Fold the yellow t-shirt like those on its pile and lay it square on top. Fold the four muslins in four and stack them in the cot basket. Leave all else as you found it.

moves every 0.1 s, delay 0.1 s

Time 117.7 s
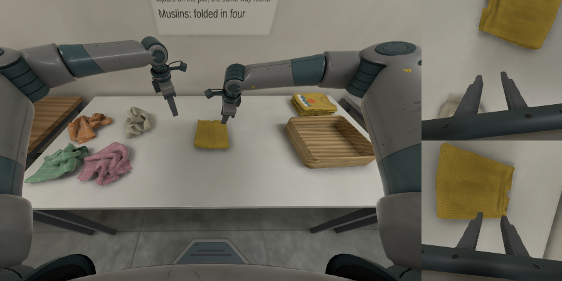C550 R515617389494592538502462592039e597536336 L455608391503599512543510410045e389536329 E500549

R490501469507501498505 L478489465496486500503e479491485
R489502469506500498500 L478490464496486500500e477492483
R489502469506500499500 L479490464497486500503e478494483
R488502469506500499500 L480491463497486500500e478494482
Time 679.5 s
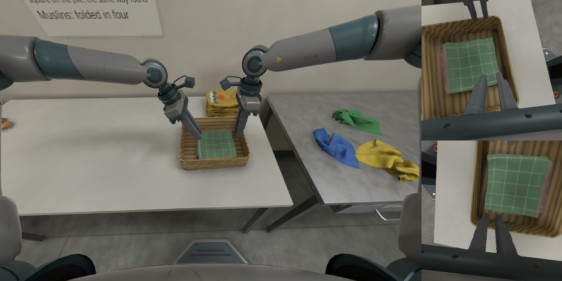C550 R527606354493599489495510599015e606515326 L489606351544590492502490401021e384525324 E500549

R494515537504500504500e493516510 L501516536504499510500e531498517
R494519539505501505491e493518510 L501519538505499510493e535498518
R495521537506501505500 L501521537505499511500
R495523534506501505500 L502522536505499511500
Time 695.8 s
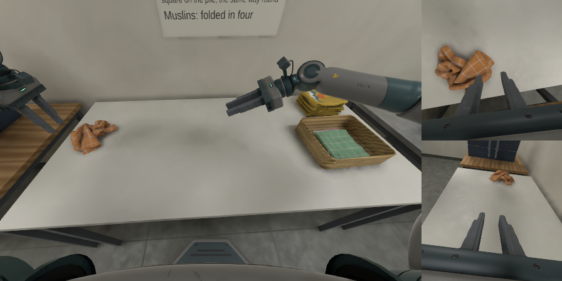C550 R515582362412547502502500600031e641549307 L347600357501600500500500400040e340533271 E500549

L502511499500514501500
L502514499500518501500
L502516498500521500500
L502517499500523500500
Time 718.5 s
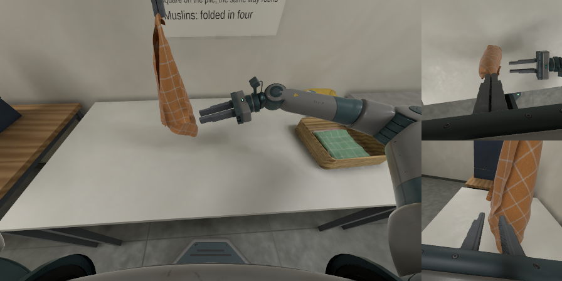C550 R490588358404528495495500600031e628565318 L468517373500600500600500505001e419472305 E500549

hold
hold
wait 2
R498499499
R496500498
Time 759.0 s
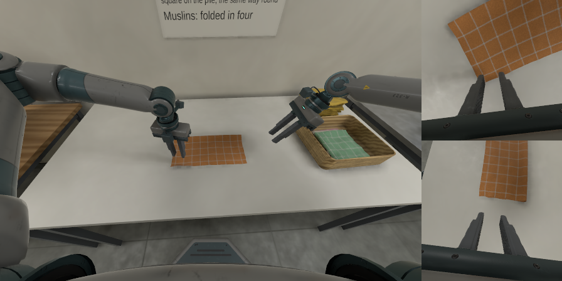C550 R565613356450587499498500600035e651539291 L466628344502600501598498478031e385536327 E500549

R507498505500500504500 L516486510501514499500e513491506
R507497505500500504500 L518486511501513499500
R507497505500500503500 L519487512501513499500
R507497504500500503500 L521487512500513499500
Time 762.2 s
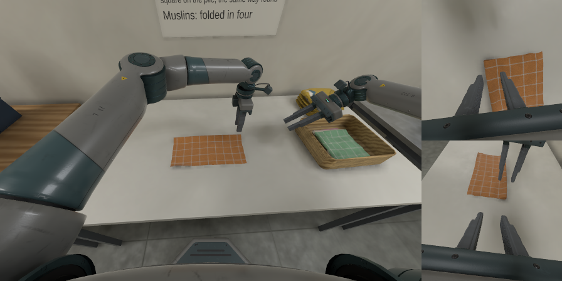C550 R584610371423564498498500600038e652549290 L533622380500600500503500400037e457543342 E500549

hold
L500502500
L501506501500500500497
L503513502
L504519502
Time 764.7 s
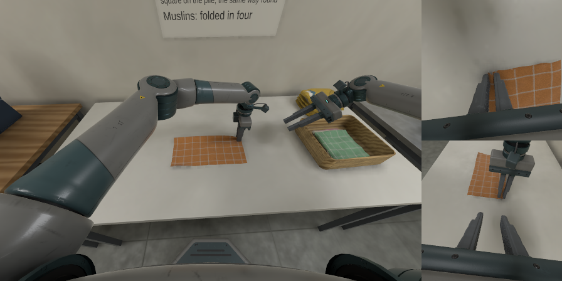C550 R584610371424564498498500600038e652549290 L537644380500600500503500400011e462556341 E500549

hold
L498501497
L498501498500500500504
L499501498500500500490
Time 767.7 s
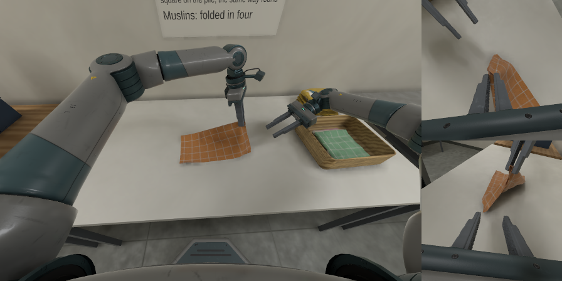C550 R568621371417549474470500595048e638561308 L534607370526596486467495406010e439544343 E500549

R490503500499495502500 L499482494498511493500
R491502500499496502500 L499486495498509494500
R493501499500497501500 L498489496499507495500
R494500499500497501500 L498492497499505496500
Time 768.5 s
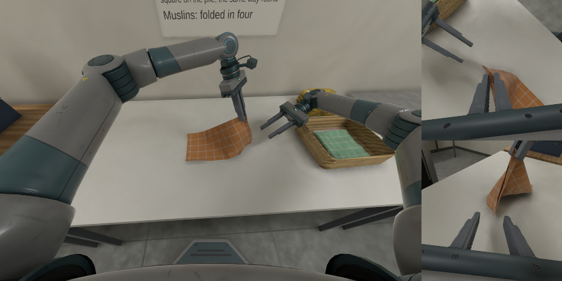C550 R564623371418546465461500592051e631565314 L534599368534591477450497414010e436544343 E500549

hold
hold
hold
hold
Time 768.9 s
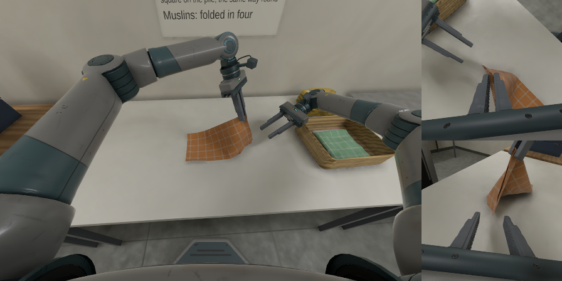C550 R564623372418546465461500592051e631565315 L534599368534591477450497414010e435544343 E500549

hold
hold
R496499499
R491501499500500500497
R484503498
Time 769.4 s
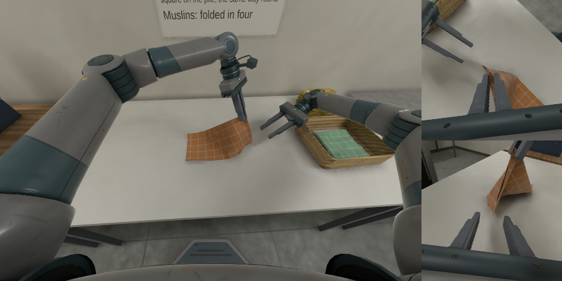C550 R564623372418546465461500592051e631565315 L534599368534591477450497413010e435544343 E500549

R478505497
R475507497e491503507
R474508497
R474509495
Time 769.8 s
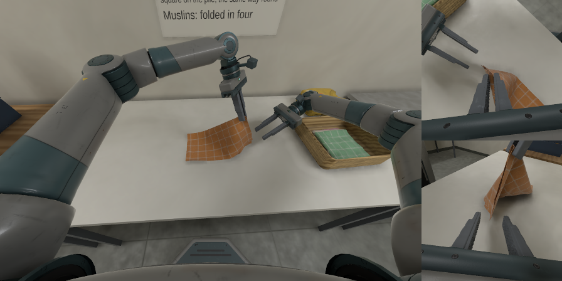C550 R556626371418545465461500592048e630566316 L534599368534591477450497413010e436544343 E500549

R474510493500500500497
R476511491
R479510492500500500497
R483508492
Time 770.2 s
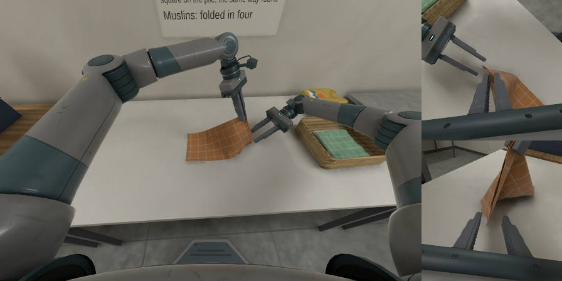C550 R548629369418545465460500592044e628568317 L534599368534591477450497413010e436545343 E500549

R486506492
R490504494
R494503495
R497501497
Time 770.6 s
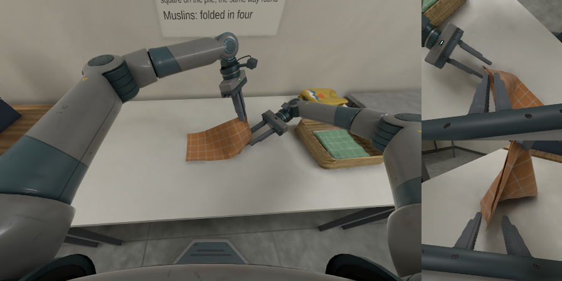C550 R544632367418545464460500592044e628569317 L534599368534591477450497413010e436545343 E500549

hold
hold
R499499499501500500493
hold
hold
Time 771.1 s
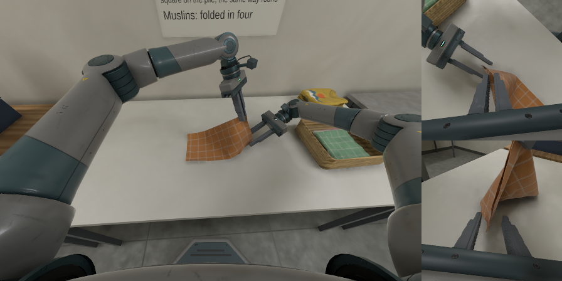C550 R543632367418545465460500592037e628570317 L534599368534591477450497413010e436545343 E500549

hold
R499498499500500500492
hold
R499498499500500500493
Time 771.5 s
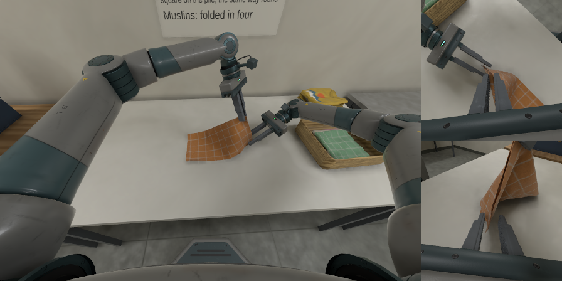C550 R543632367418545465460500592029e628570316 L534599368534591477450497413010e436545343 E500549

R499499499
R499499499500500500493
hold
R499499499500500500494
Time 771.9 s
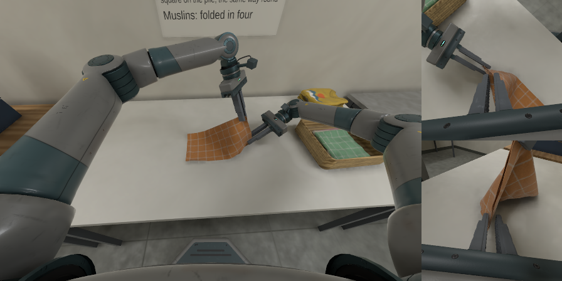C550 R543632367418545465460500592015e628570317 L534599368534591477450497413010e436545343 E500549

hold
R499499499500500499495
hold
hold
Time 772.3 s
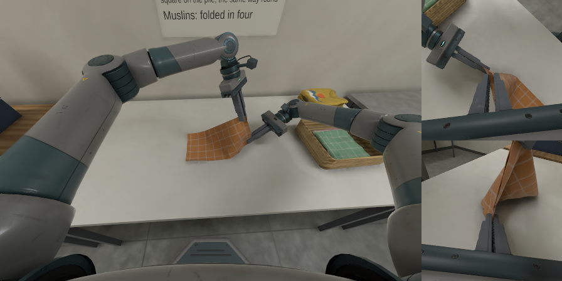C550 R543632367418545465460500592002e628570317 L534599368534591477450497413010e436545343 E500549

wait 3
R499496499 L498497499
R499493499501501499500 L497495499500499499500
R499488498501502498500 L494491499500498498500
R499482498502503496500e508483496 L492487498500497498500
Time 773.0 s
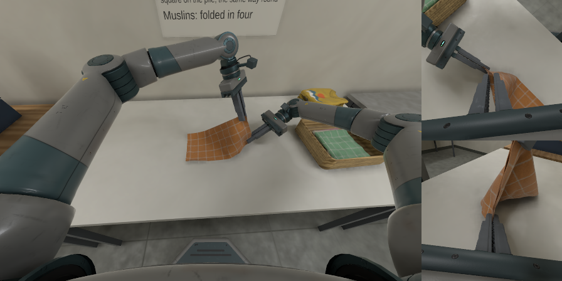C550 R543632367418546465460500592002e628569316 L534599368534591477450497413010e435544343 E500549

R499476497502503494500e509477496 L489482498500495497500
R499469498502504493500e510471495 L487477497500494496500
R499463497503505491500 L484473497500492496500
R498458497503505490500 L482470496500491495500
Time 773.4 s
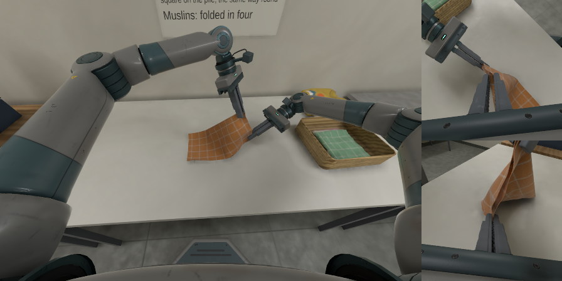C550 R543626366420551468464500593002e632562314 L531595368538590479454499411010e429543342 E500549

R498455496504505489500 L481468496500491495500
R498454496504505489500 L479467496500491495500
R496454496503505489500e505459493 L478468495499492495500e471488492
R494454495503505489500 L478467495498492495500
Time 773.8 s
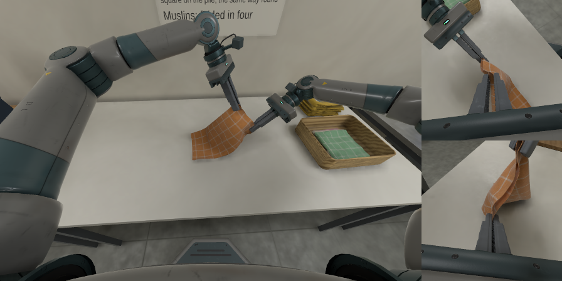C550 R543610366425562477470500595002e637549310 L525583367545588484464502407010e419539341 E500549

R492454494502505488500 L478467493498493495500
R490454494503505488500 L477468492498493495500
R488454494503505488500 L477468491498493495500
R487455494503505488500e487456500 L477468492498493495500
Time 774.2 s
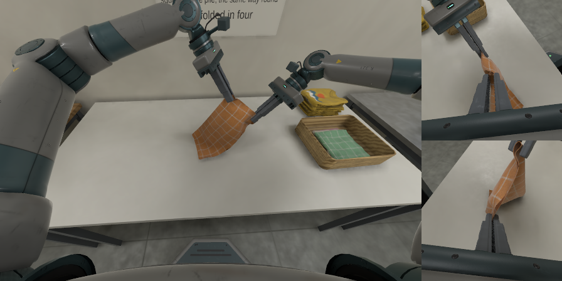C550 R541597364432571482476501597002e637534308 L518574366551585487472502404010e408535337 E500549

R487455493503505488500 L477469491498493496500
R487455493503505488500 L478469491498493496500
R487455493502504487500 L478470490498493496500e476489487
R487456492502504486500 L478470491498494497500
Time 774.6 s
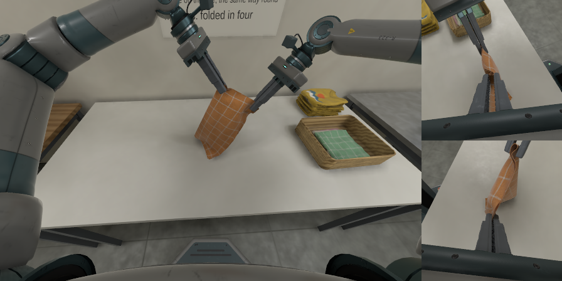C550 R537580362444582490483500598002e633519307 L510562363557581490482501402010e398532333 E500549

R486456492501505485500e469452501 L478471490498495497500
R485456491502505485500e466451500 L478472490498495497500
R485456491502505485500e463452499 L478472489498495497500
R484457490502505485500e461455498 L478473489498495498500
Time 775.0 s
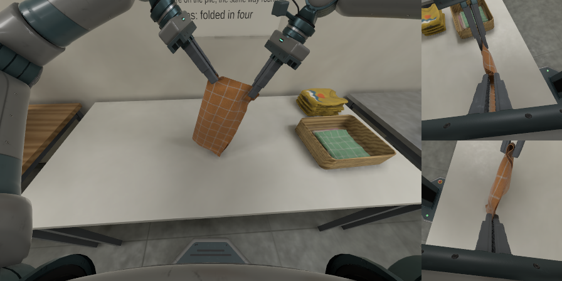C550 R533567360456590494487501599002e624503307 L504553360561579492488499401010e390528328 E500549

R485457490501505485500e459457497 L480473489498496498500
R485457490501505485500 L481474489498496498500
R487459490500504486500 L483476490497496498500
R488463491499503486500 L485479491498496499500
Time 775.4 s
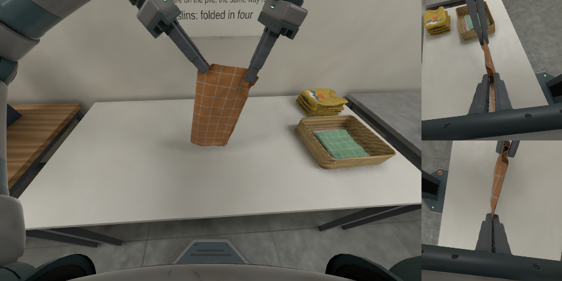C550 R527550357475597498494501600002e611487305 L496543357564577494494497400011e384525324 E500549

R490467492497502488500 L488481492498497500500
R491472493496501489500 L491484493
R494477494496500491500 L493488494498499500500
R495482495497500493500 L495491495
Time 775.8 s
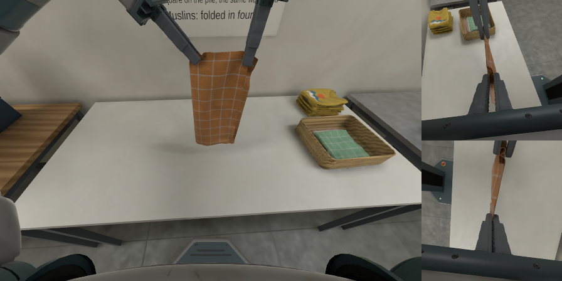C550 R524538355489599496497504600002e598478305 L491536354565576495498495400011e381522321 E500549

R497487496 L496493496499499500500
R498491497499501497500
R500495498 L499496497
hold
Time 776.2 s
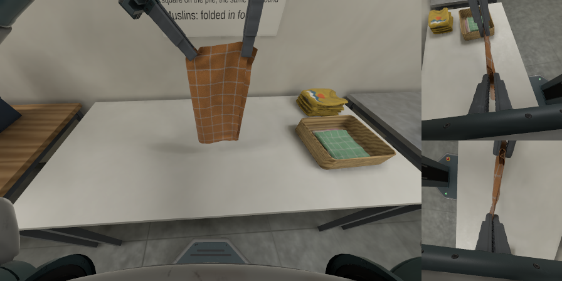C550 R522533353496600493498507600002e591475305 L490534353565576494499493400011e380521320 E500549

L500499499
hold
R501499498
Re498499500
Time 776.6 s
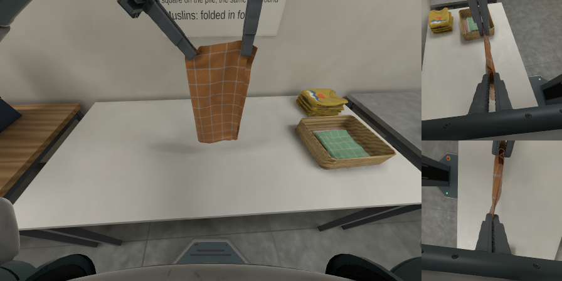C550 R522533354497600493498507600002e590475305 L489534353565576494499493400011e380521320 E500549

L501499498
hold
hold
hold
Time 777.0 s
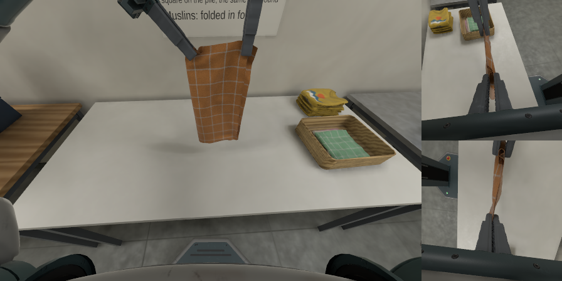C550 R522533353497600493498507600002e590474305 L489534353565576494499493400011e380521320 E500549

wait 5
B500498500
B500492500
B500484501
B500476501
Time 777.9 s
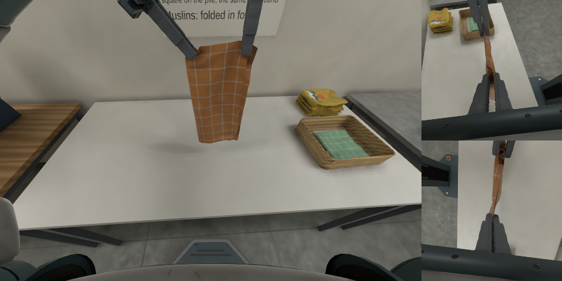C550 R522533353497600493498507600002e591474305 L490534353565576494499493400011e381521320 E500549

B500468501
B500461501
B500455501
B500449501
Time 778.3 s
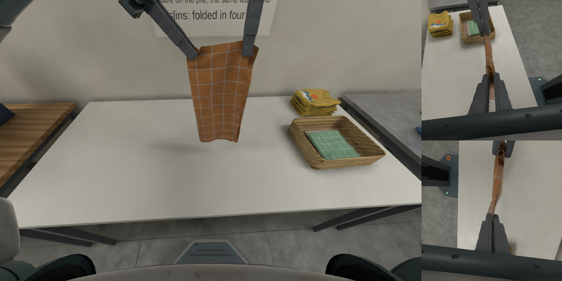C550 R522533353497600493498507600002e591474305 L490534353565576494499493400011e381521320 E500549

B501444502
B501439502
B500434502
B500430502
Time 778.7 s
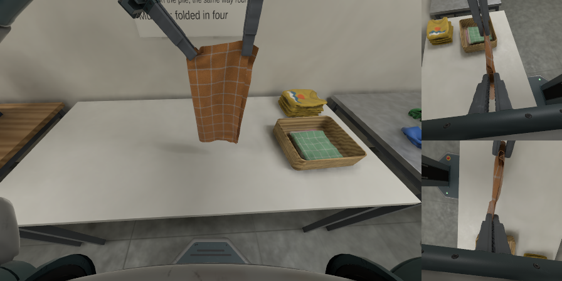C550 R522533353497600493498507600002e591474305 L490534353565576494499493400011e381521320 E500549

B500428502
B501426502
B501425502
B501425502
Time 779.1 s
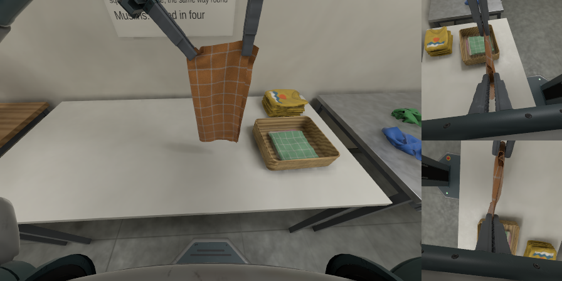C550 R522533353497600493498507600002e590474305 L489534353565576494499493400011e380521320 E500549

B500425502
B500426502
B500429502
B500432502
